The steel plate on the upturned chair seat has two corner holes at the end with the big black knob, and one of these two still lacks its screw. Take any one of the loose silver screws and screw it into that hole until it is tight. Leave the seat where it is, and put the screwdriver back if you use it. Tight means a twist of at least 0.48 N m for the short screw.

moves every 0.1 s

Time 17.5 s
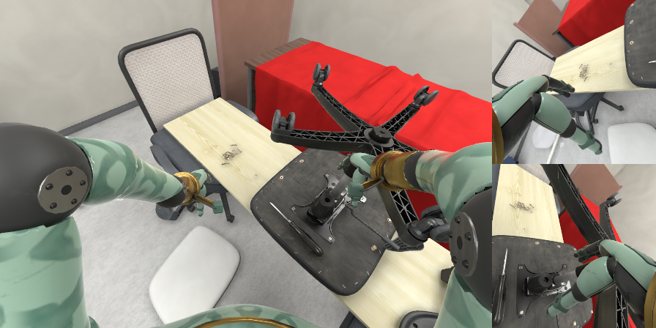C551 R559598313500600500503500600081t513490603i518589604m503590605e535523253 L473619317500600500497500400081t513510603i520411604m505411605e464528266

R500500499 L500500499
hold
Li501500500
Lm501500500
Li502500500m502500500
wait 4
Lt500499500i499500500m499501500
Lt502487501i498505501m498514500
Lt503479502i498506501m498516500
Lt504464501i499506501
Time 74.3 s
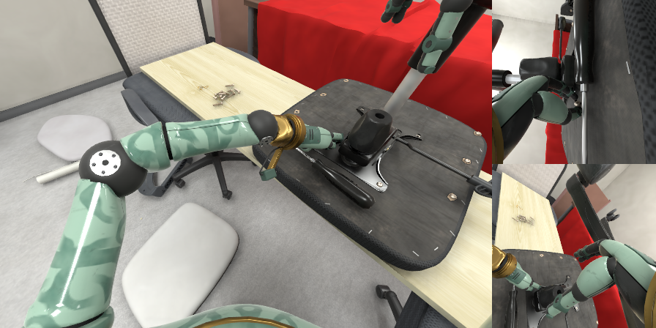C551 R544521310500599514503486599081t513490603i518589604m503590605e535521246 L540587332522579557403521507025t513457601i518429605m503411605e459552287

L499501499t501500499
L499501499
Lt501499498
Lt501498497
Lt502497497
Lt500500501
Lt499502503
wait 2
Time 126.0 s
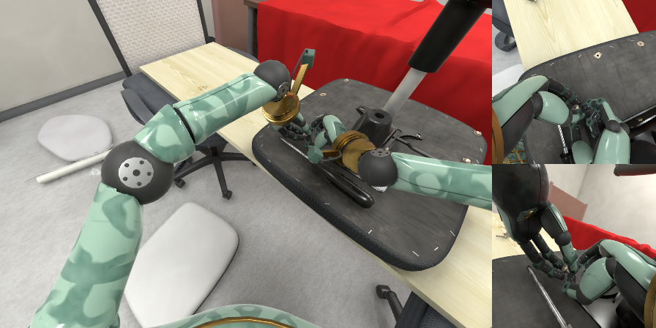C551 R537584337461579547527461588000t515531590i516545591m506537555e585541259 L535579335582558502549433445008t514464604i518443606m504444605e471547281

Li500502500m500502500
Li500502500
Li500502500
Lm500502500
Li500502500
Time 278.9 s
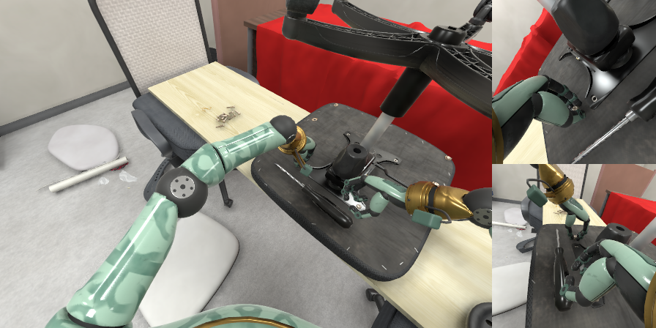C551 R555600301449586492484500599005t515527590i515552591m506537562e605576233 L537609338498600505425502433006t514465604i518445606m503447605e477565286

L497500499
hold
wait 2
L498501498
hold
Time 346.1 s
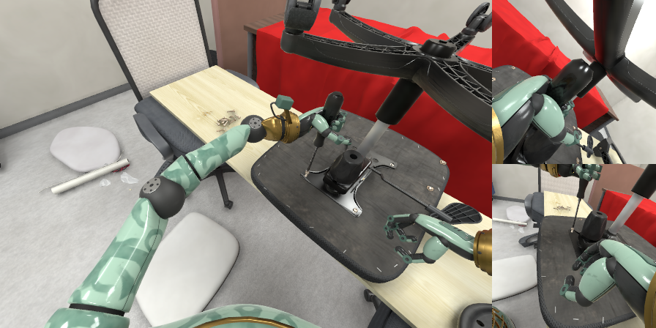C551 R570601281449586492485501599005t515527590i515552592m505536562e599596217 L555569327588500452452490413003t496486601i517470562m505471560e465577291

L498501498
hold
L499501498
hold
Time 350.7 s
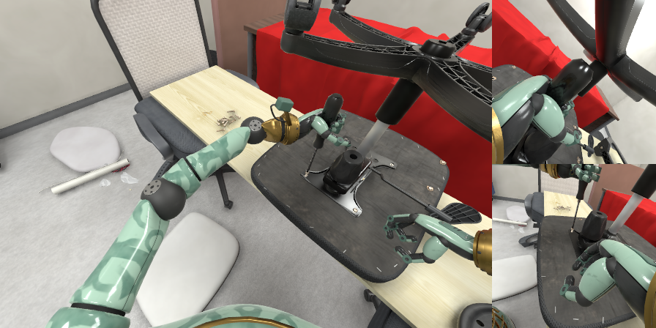C551 R570601281449586492485501599005t515527590i515552592m505536562e599596217 L555570327588500452452490413003t496486601i517470561m505471560e465578291

hold
L498499498
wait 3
L499500498
L499501498
hold
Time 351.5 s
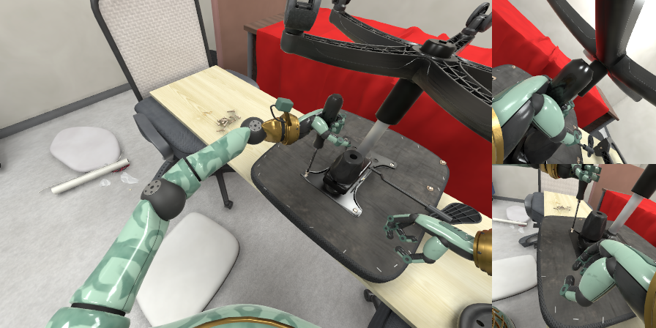C551 R570601281449586492485501599005t515527590i515552592m505536562e599596217 L555570327588500452452490413003t496486601i517470561m505471560e465578291

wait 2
L498500498
L498501498
L498502498
hold
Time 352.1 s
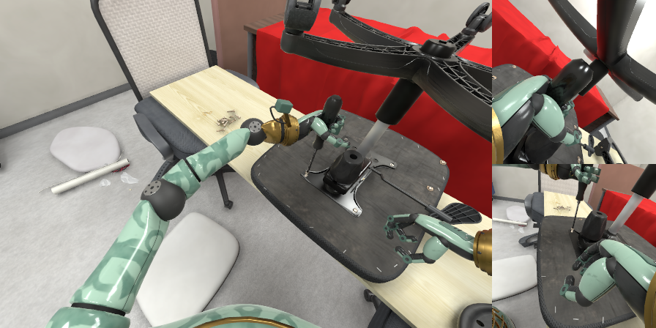C551 R570601281449586492485501599005t515527590i515552592m505536562e599596217 L555571327588500452452490413003t496486601i517470561m505471560e465579291

hold
L499501499
hold
hold
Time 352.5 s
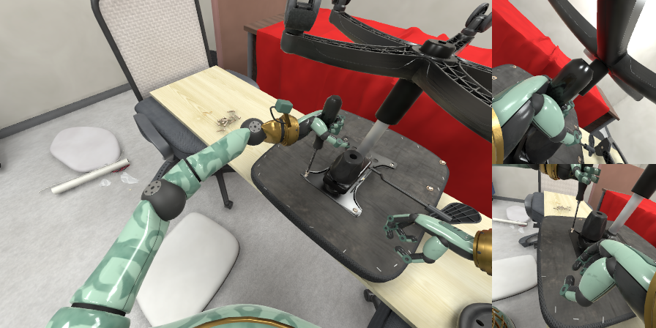C551 R570601281449586492485501599005t515527590i515552592m505536562e599596217 L555571327588501452452490413003t496486601i517470561m505471560e465579291

Lt497499500i500502505m500501507
Li500502506m500499510
Li500501506m500498511
Li500500507m500497511
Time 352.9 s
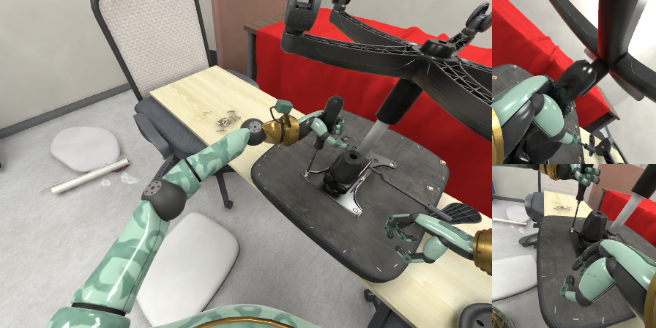C551 R570601281449586492485501599005t515527590i515552592m505536562e599596217 L555571327588501452452490413001t493485601i517472568m505470570e465579291

Li500500506m500501505
Li500501504m500503500
Li500501501m500503497
Li500501499m500502497
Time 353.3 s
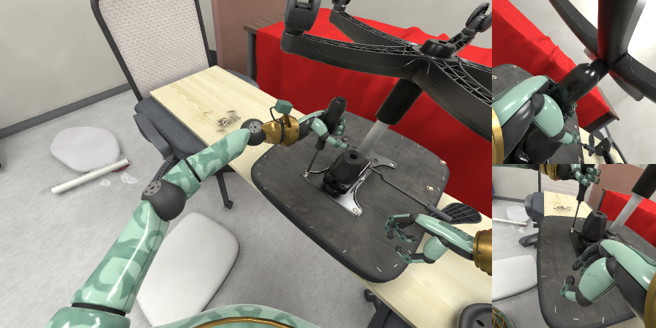C551 R570601281449586492485501599005t515527590i515552592m505536562e599596217 L555571327588500452452490413000t493485601i517473572m505472572e465579291

Lm500500498
Li500501499
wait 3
Le501494500
Le501490501
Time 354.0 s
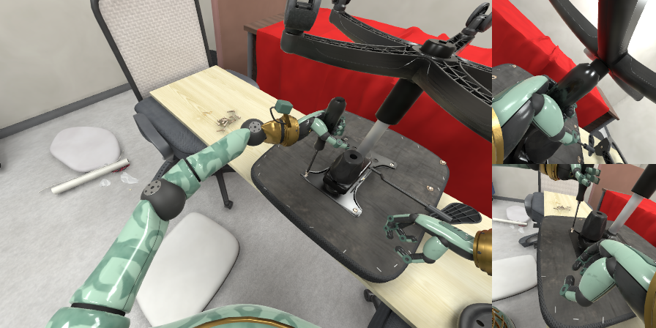C551 R570601281449586492485501599005t515527590i515552592m505536562e599596217 L555571327588500452452490413000t493485601i517474571m505472571e464578291

Re501499501 Le502489500
Re501498501 Le502490500
Le502491499
Le503491499
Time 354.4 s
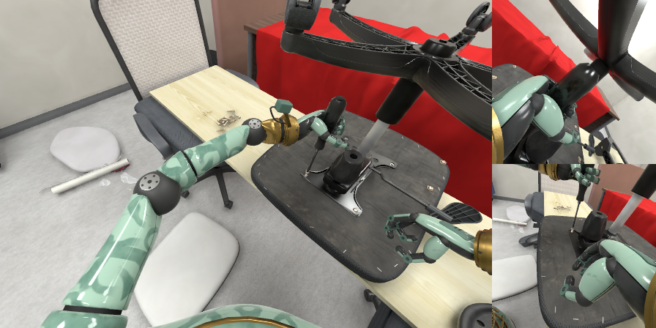C551 R570601281449586492485501599005t515527590i515552592m505536562e599595217 L555571327588500452452490413000t493485601i517474571m505472571e464573291

L499499499500497500500
L500499500500492500500
L501499502500486500500
L501499504500481500500
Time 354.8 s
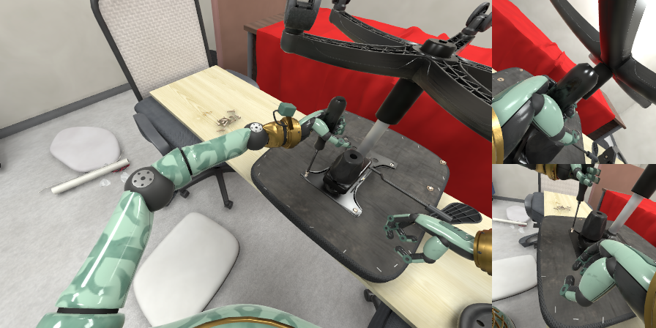C551 R570601281449586492485501599005t515527590i515552592m505536562e599595217 L555571329593501463463490408000t493485601i517474571m505472571e461570291

L501499505500478500500
L500499506500476500500
L500499506500476499500e509494498
L500500507500476499500e514497497
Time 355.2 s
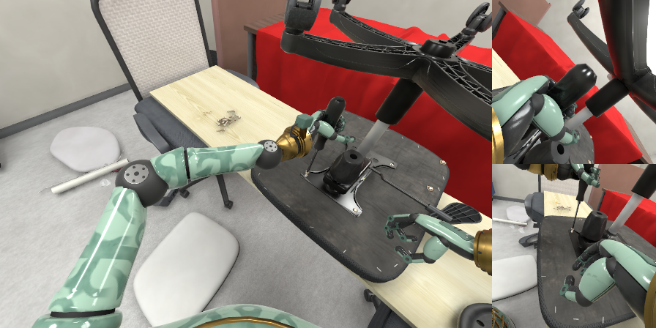C551 R570601281449586492485501599005t515527590i515552592m505536562e599595217 L556570333600500497497490401000t493485601i517474571m505472571e461566291

L499500507500476500500e519496496
L498499507500477500500
L497499507500477500500
L496499506501476500500
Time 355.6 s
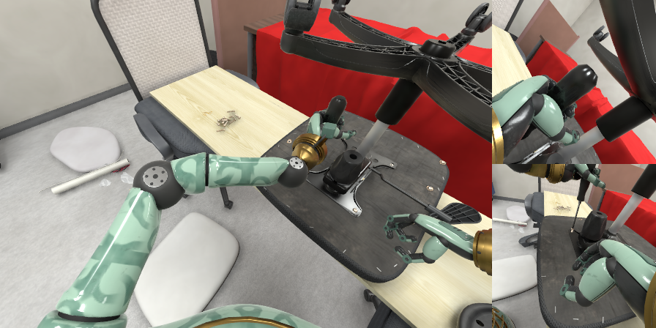C551 R570601281449586492485501599005t515527590i515552592m505536562e599595217 L556571337595500532532490406000t493485601i517474571m505472571e470564289

L496500504501479500500
L496500503500484500500
L497500502500490500500
hold
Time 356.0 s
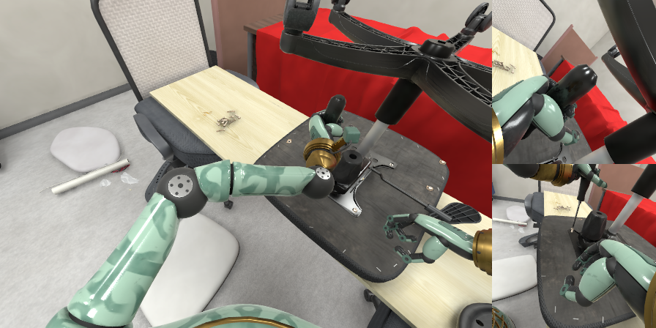C551 R570601281449586492485501599005t515527590i515552592m505536562e599595217 L554571340584500554554491416000t493485601i517474571m505472571e478565286

hold
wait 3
L499499499
L499499500
hold
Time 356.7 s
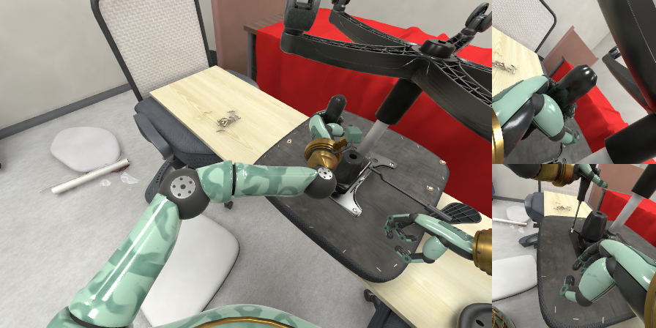C551 R570601281449586492485501599005t515527590i515552592m505536562e599595217 L554570340584500554554491416000t493485601i517474571m505472571e478565286

hold
Li500500498m500500498
Li499499494m500501491
Li499499494m500501491
Li500499494m500500492
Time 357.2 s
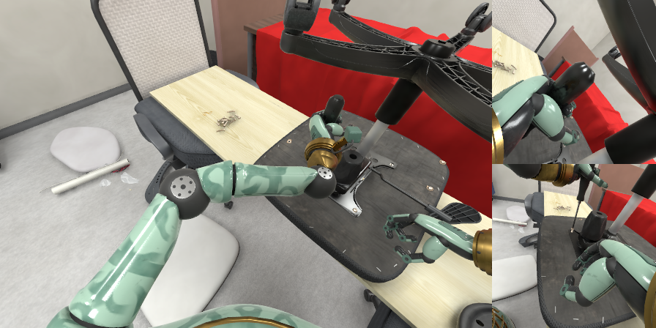C551 R570601281449586492485501599005t515527590i515552592m505536562e599595217 L555570340584500554554491416000t493485601i516473567m505473564e478565286

Li500498495m500498493
Li500498495m500498493
Li500498495m499498493
Li501498495m499498493
